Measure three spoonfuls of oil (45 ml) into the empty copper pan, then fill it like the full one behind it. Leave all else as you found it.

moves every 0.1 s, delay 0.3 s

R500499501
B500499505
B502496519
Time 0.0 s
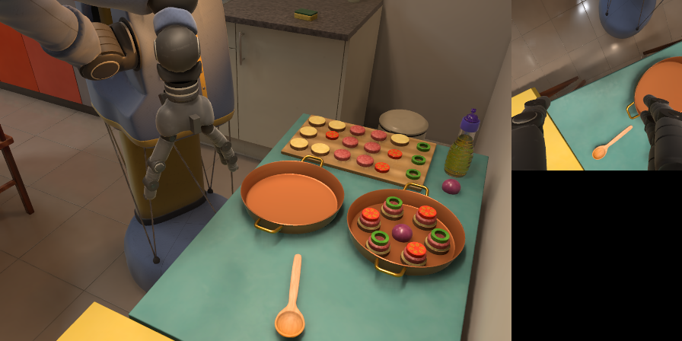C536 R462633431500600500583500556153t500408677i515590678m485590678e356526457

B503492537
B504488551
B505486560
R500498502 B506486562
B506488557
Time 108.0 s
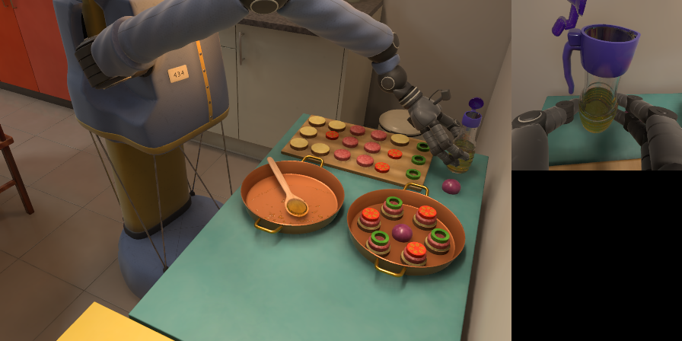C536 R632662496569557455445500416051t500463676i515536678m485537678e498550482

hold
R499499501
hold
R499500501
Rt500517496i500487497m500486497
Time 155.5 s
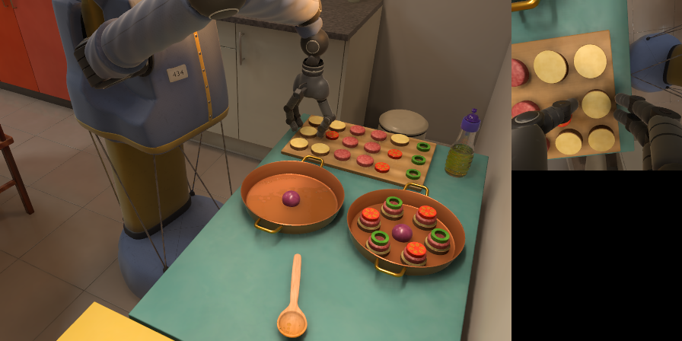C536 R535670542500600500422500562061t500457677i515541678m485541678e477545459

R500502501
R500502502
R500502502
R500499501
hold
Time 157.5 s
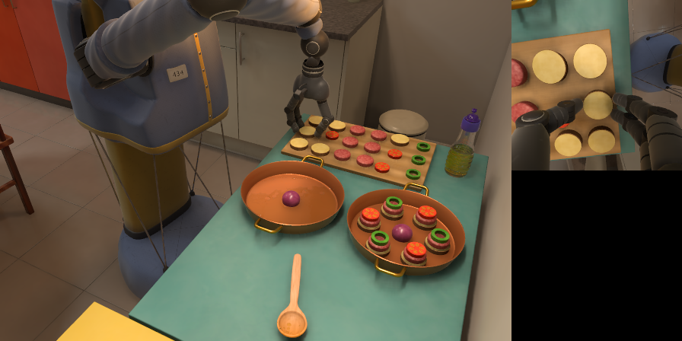C536 R535671542500600500422500562048t500466677i515536678m485535679e478546459

hold
Rt500508498
Rm500493499
R500497501
R500492502
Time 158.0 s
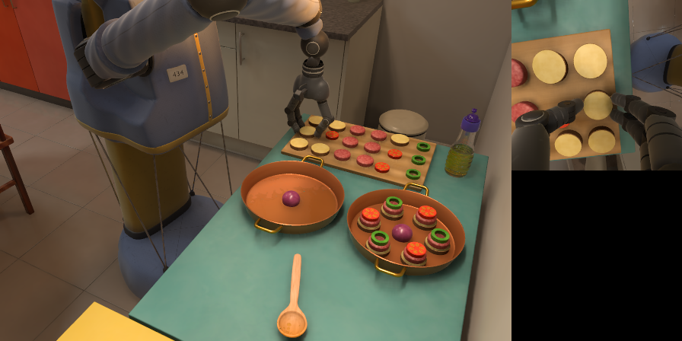C536 R535671542500600500422500562045t500466676i515533678m485534678e478546459

R500483501
R500470498500501500500
R499463492
R498468475499501500500e472484489
R498478459499502500500e467490481
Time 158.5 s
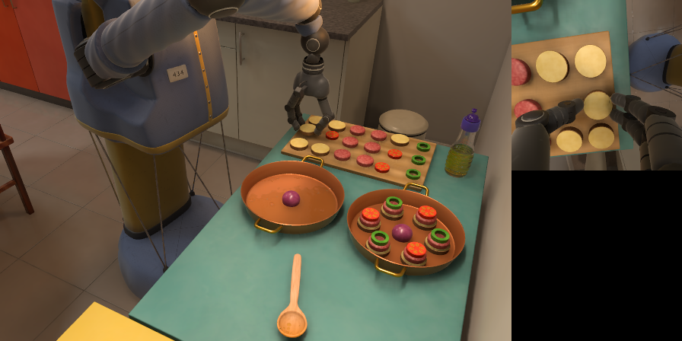C536 R535668542500600500421500562045t500467676i515533678m485534678e476544459

R499487450500502501500e467498475
R499493447500502501500e469502474
R499497447499502500500e470505475
R498498448499502500500e471505478
R498499449499502500500e472502482
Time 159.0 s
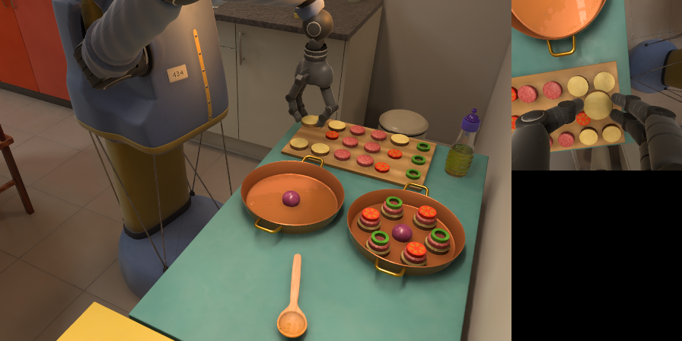C536 R535654526500600500423500564045t500467676i515533678m485534678e461537451

R498500448499502500500e471491491
R498502448499502500500e473492492
R498503450499502500500e478502488
R499510456e485510486
R499518467499501500500e493514487
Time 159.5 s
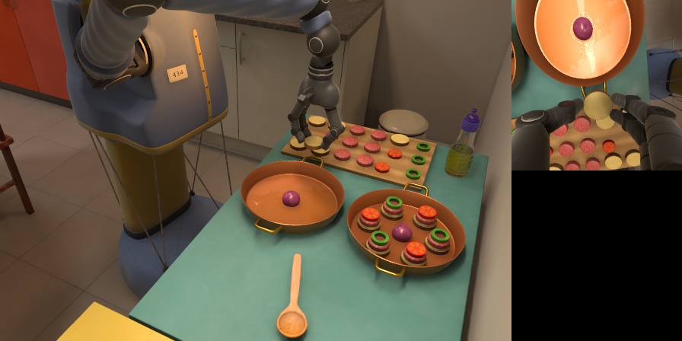C536 R534654496500600501426500567045t500467676i515533678m485534678e444537441

R500526483e502517488
R500531496499501500500e508518491
R500528502e509519492
R500521502e507522489
R500513501499500499500e503517490
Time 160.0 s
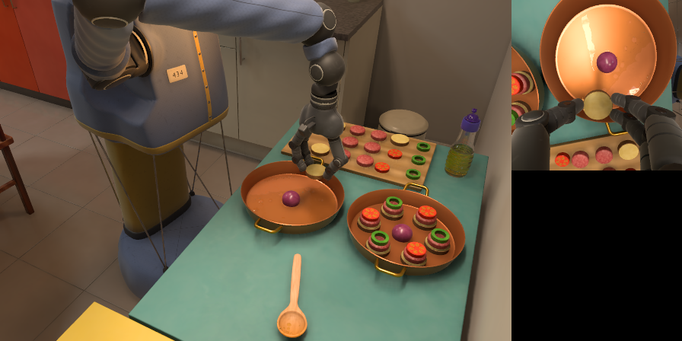C536 R533662475500600501427499569045t500467676i515533678m485534678e438542434

R499507501
R500502502
R500500502
hold
hold
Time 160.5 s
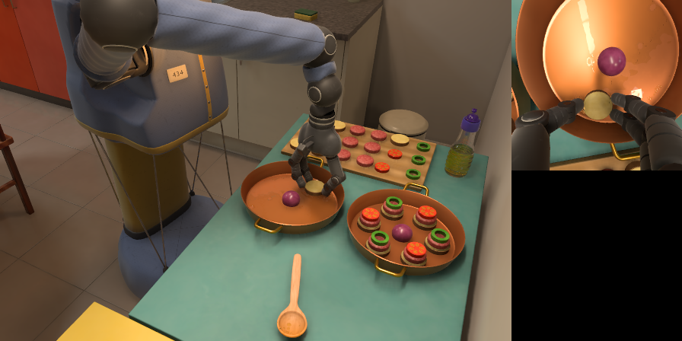C536 R533673475500600500428500569045t500467676i515533678m485534678e441550430

hold
Rt500504499i500497499m500496499
R500499501t500499500i500500501m500499500
Rt500498500i500502500m500502500
Rt500498500i500503500m500503500
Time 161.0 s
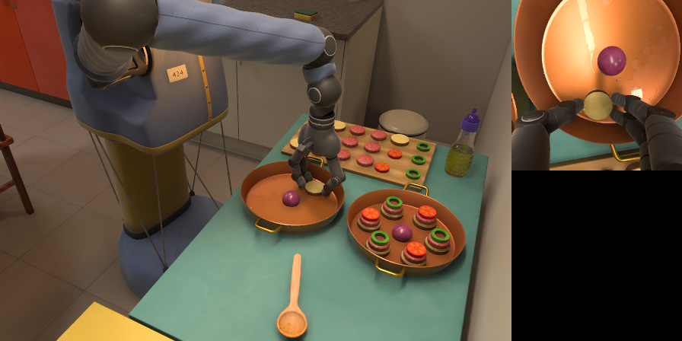C536 R533673475500600500428501569045t500467676i515533678m485534678e441550430

Rt500497500i500504500m500504500
hold
Rm500503500
hold
Rm500501500
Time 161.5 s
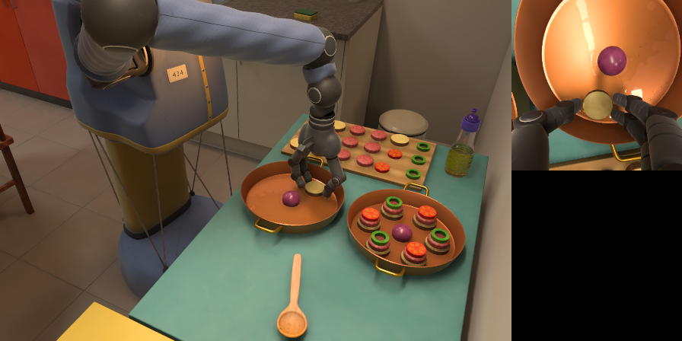C536 R534673475500600500428501569051t500464676i515536678m485536678e441550430

hold
hold
R500492501
R500483502
R500470503500497500500t500499500m500499500
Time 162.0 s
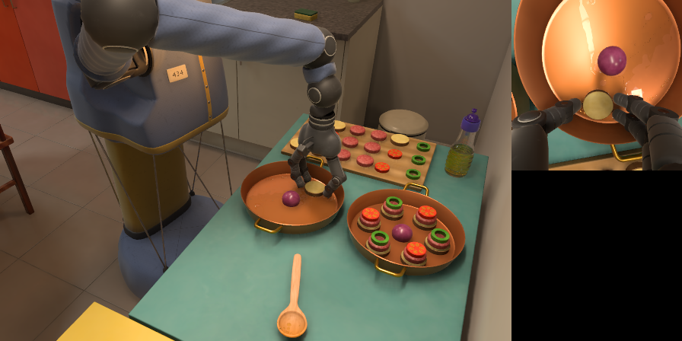C536 R534673475500600500428500569054t500462676i515537678m485539678e441550430

R500461506500494500500
R501463521500491500500t500499500e499478514
R504471538500488500500t500499500e510479519
R506482549499487501500e520485520
R506491553500487501500e525490520
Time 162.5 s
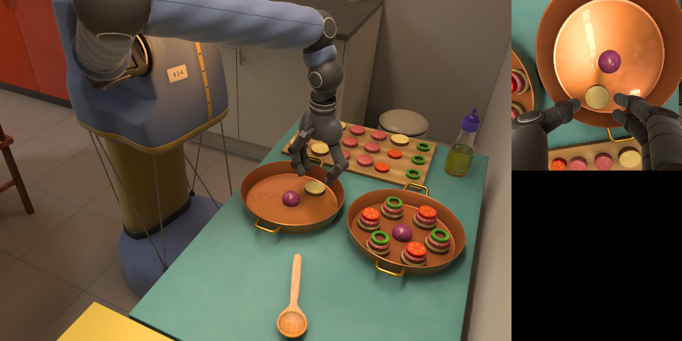C536 R534662476501600500425501566054t500461676i515538678m485538678e438544432

R506496554500487500500
R506496555500487500500
R506497555501486500500
R506498555501486500500e527495523
R505500555501486500500e528494526
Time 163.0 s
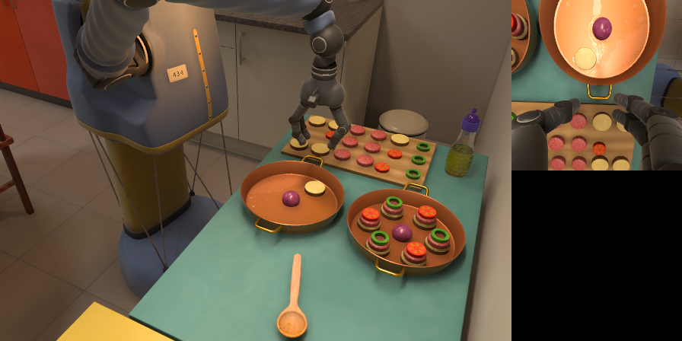C536 R536653501500600499411501546055t500461676i515538678m485538678e448535444

R505501555501486500500
R506502555501487500500
R506503554500487500500
R506503555500486500500e530498533
R505505553501486500500e528500533
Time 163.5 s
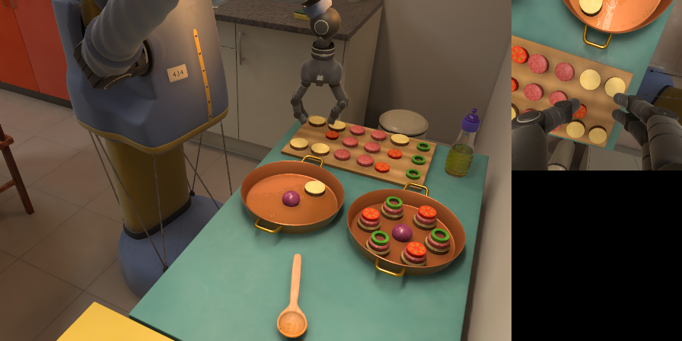C536 R539653531500600499402500521055t500461676i515538678m485538678e464531459

R504512542501487500500
R503519528501489500500
R502518515501493500500
R500514505
R500507501
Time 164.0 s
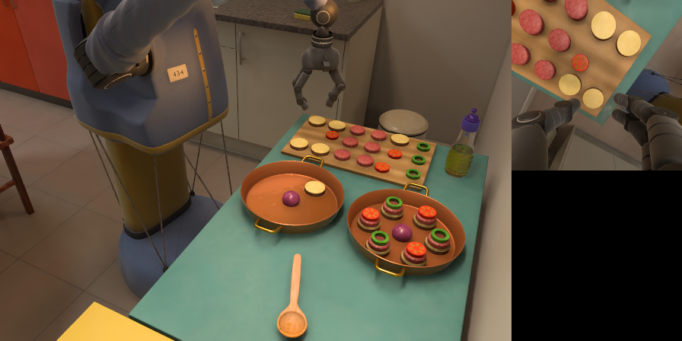C536 R542657558500600499400500496055t500461676i515538678m485538678e480531477

hold
hold
R501503497t500497500i500503500m500503500
R503509494
R504514494i500503500
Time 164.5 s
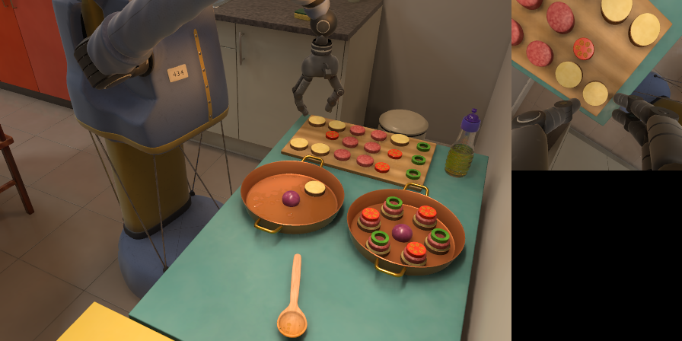C536 R543663562500600500401500489055t500461676i515538678m485538678e485535479

R503516497
R501513499
R500509501
hold
R499501501
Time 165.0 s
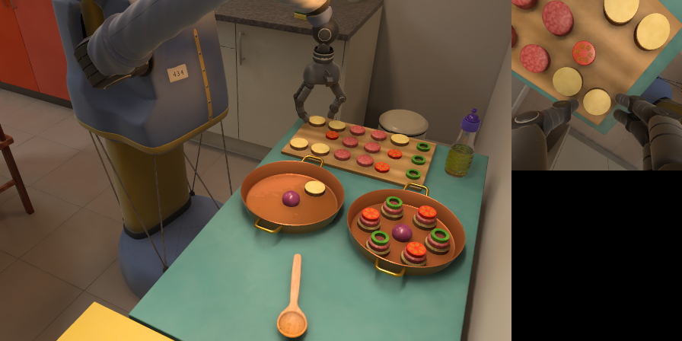C536 R544669559500600500401500490060t500458676i515541678m485541678e487538477

Re499499501
R500500501
hold
Ri500500501m500500501
Rt500505500i500495500m500496500
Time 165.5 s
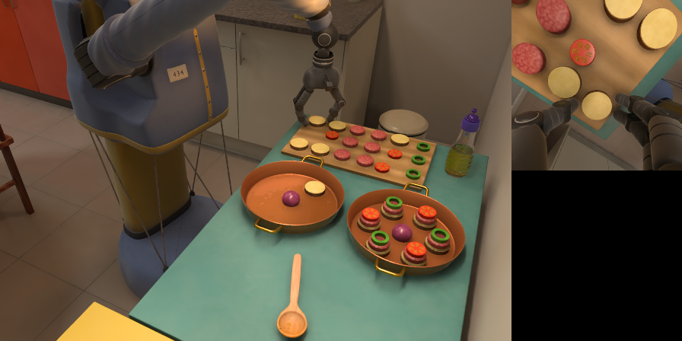C536 R544671559500600500401500490060t500458676i515540678m485540678e488539477

Rm500495500
Rt500505500i500495500m500495500
Rt500505500i500495500m500495500
Rt500505500i500495500m500495500
Rt500505500i500495500m500495500
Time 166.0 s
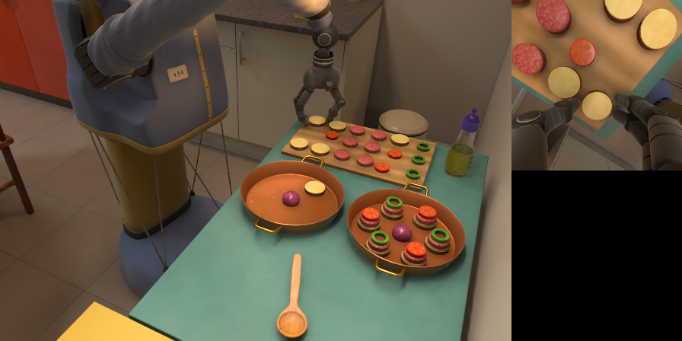C536 R544671559500600500401500490055t500461676i515538678m485539678e487539477

Rt500501500i500500501m500499500
Rt500503499i500498499m500498499
Rt500506498i500496499m500496499
Rt500508498i500494499m500494499
hold
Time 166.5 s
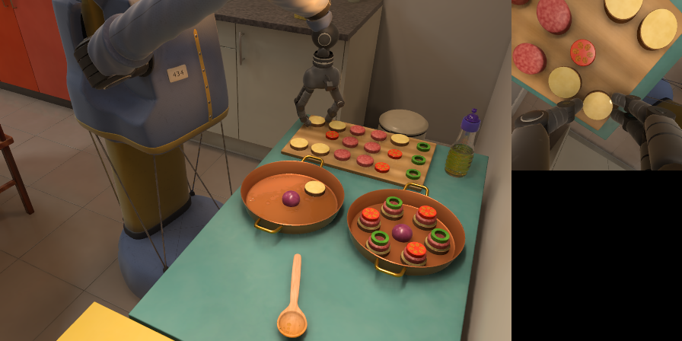C536 R544671559500600500401500490047t500465677i515534678m485535678e487539477

Ri500494499m500494499
Rt500507499
Rm500494499
hold
R500498502
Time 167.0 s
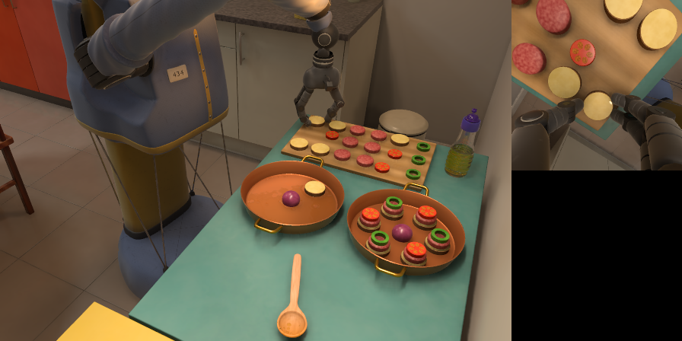C536 R544671559500600500401500490045t500466676i515533678m485535678e487539477

R500492502
R499481500
R498467498500499500500
R495462490
R490469474500499500500
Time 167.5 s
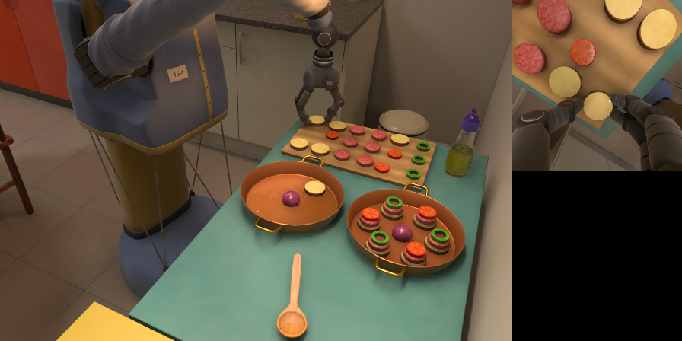C536 R544670559500600500401500490045t500466677i515533678m485534678e487538477

R485479459500499500500e464487472
R481488452500498500500
R481493451
R481497451499499501500
R481497451499499501500e464500471
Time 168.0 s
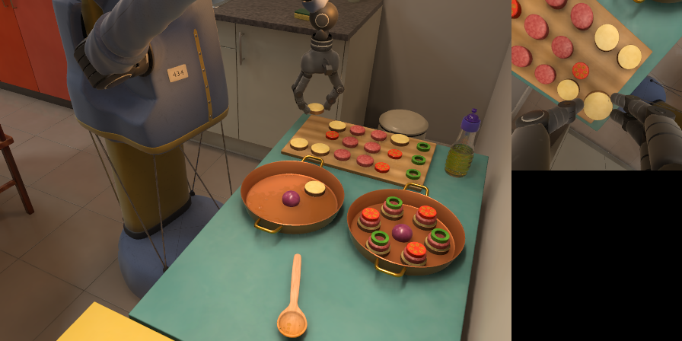C536 R540655548500600500401500488045t500466677i515533678m485534678e473530469

R481498451499498500500e461500472
R481499451499498500500e462503473
R481501451e463506474
R481502450499499501500e463507475
R481502450499498501500e463508476
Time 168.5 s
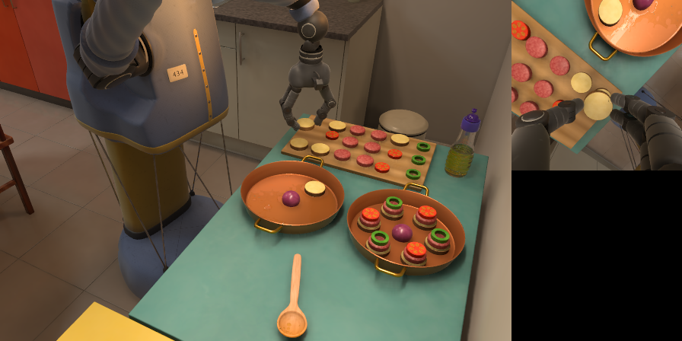C536 R530653520501600500401501485045t500466677i515533678m485534678e451529451

R482505454e467509478
R485511461499499500500e475512481
R489519472499499500500e486514484
R495527486e500517488
R499531497e510518491
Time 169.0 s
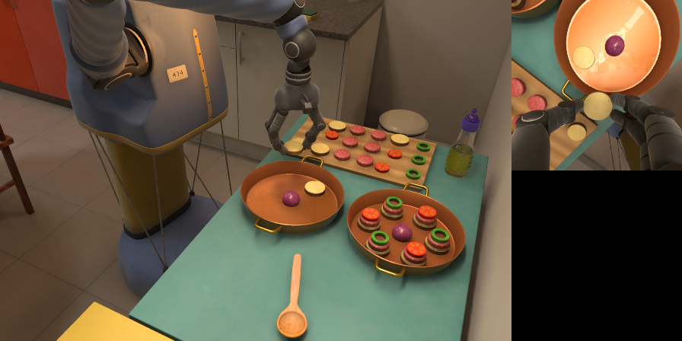C536 R519655492500600501402500482045t500466677i515533678m485534678e431533438

R500528502e511516493
R499520502
R499511501
R500505501
R500502501
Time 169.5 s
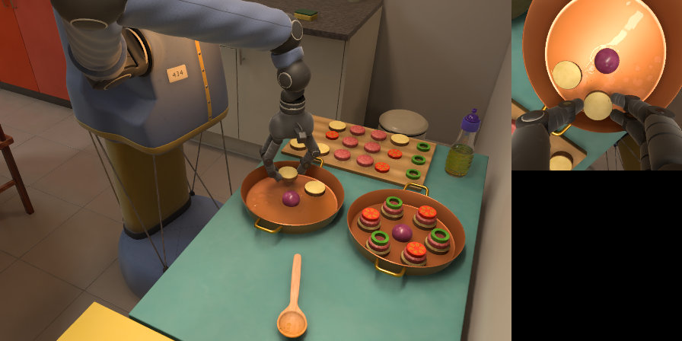C536 R517669484500600500402500481045t500466677i515533678m485534678e430541432

hold
R500499501t500508498i500494499m500494499
hold
hold
hold
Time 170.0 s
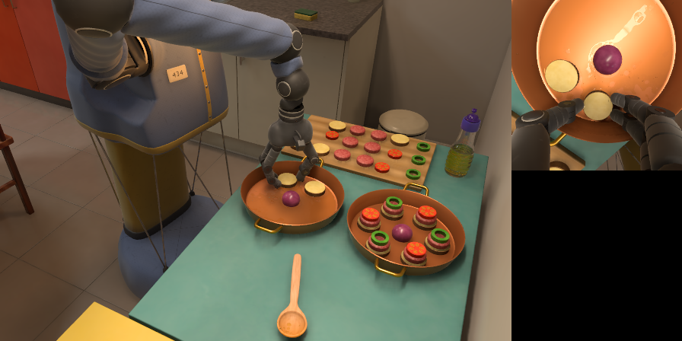C536 R516673484500600500402500481045t500466677i515533678m485534678e432544431

Rt500504499i500497500m500497500
Rt500498500i500502500m500501500
Rt500494500i500505500m500504500
Rt500494500i500506500
Rm500503500
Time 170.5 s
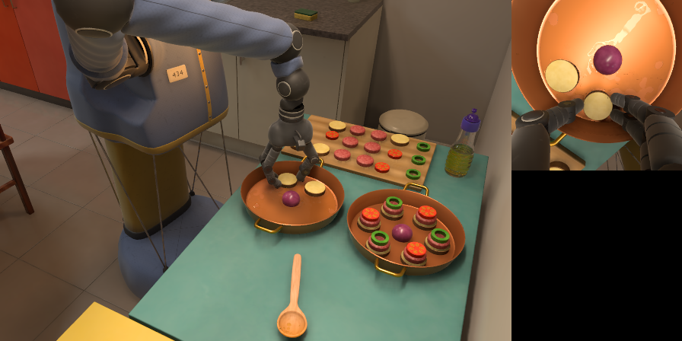C536 R516673484500600500402500481045t500466677i515533678m485534678e432544431

Rt500499500i500502500
hold
hold
R500494502
R500486502
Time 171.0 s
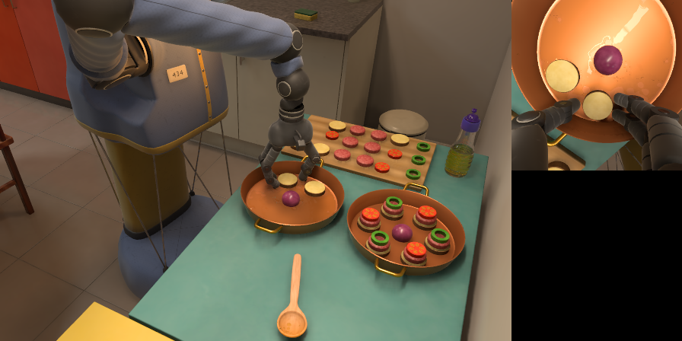C536 R516673484500600500402500481056t500460677i515538678m485538678e432544431

R500474502
R500466504500499500500e488483507
R503463515500498500500e495479513
R506467528
R510479539500498501500
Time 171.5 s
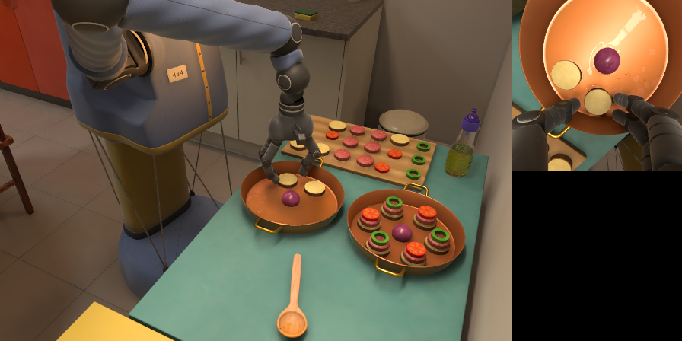C536 R517667484500600500402500481056t500460677i515538678m485538678e429541432

R512491546500497501500
R513497549500497500500e532493520
R512500549500498500500e532494521
R511501549500498500500e533497520
R511505546501497500500e533501518
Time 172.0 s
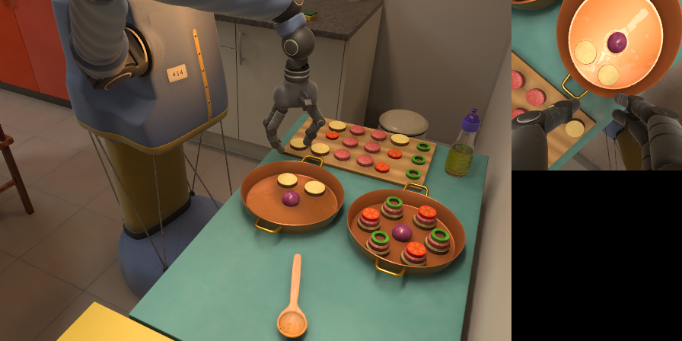C536 R521654500500600500403500477056t500460677i515538678m485538678e436532441

R509512535
R505519522501499500500
R502517510500499499500
R500513504
hold
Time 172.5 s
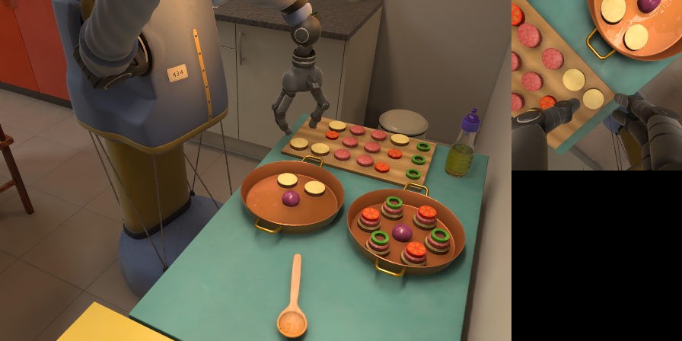C536 R527657524500600499404499473056t500460677i515538678m485538678e454530453

R500501501
hold
hold
hold
R500504501t500497500i500503500m500503500
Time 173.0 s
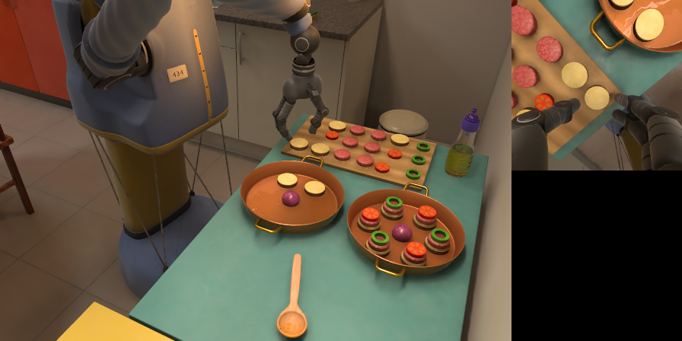C536 R527663526500600499404500472056t500460677i515538678m485538678e459533453

R500510500
R500515500
R500516501
R499512501
R499507501500500500500e502504498
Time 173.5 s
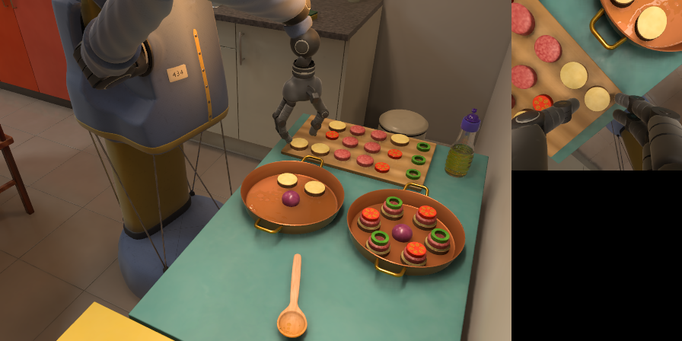C536 R527665526500600499404500472059t500458677i515540678m485540678e460534453

R499503501
R500500502
hold
hold
Rt500501500
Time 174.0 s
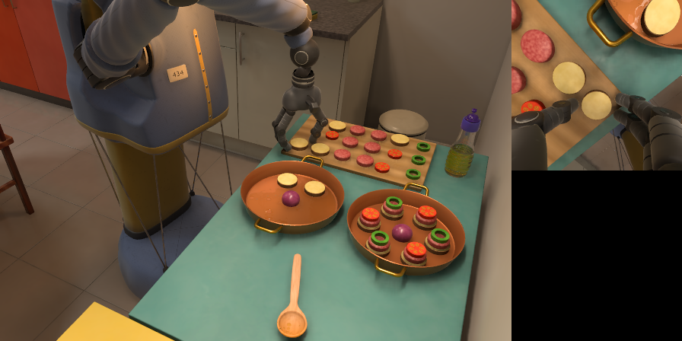C536 R527671526500600500404500472061t500458676i515541678m485541678e462537452

Rt500505500i500495500m500495500
hold
Rt500505500
Rt500505500i500495500m500495500
Rt500505500i500495500
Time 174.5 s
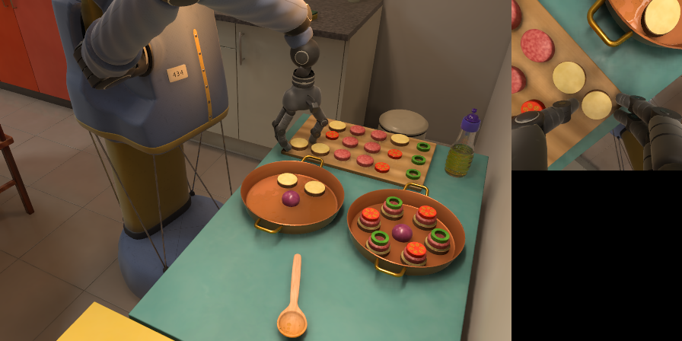C536 R527671526500600499404500472057t500460677i515539678m485540678e462537452

Rt500505500i500495500m500496500
Rt500501500i500499500m500500501
Rt500504499i500498500m500498500
Rt500507498i500496499m500496499
Rt500508498i500494499m500494499
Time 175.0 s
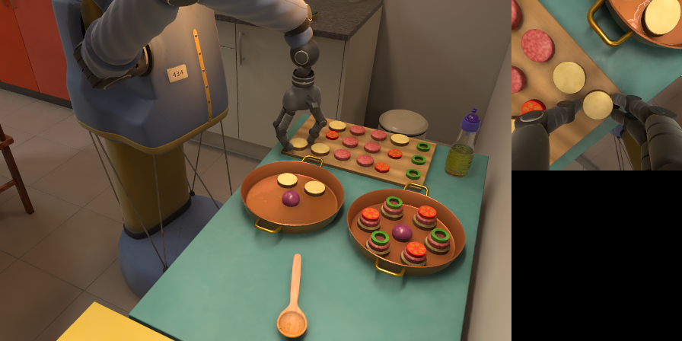C536 R527671526500600500404500472048t500465677i515535678m485535678e462537452

hold
Rt500508498i500493499m500493499
hold
hold
R500494501
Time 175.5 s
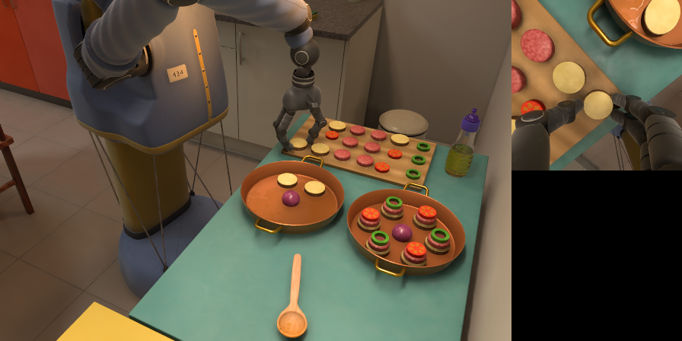C536 R527671526500600500404500472046t500467676i515534678m485535678e462537452

R500487501
R499474501500497500500
R498465498500493500500
R492466487500489500500e470481496
R486473476500485500500e463485490
